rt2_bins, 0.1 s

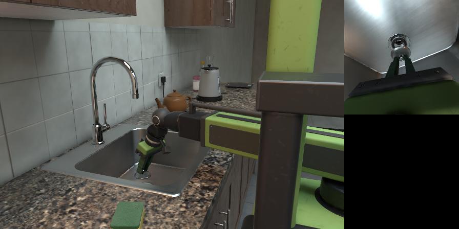R 245 673 87, 12 41 -90, -96 28 0, 20. Camera -652 177 597, 89 36 -27, 37 -93 -2

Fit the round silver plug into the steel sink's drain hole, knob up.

0 128 128 120 127 128 128 255
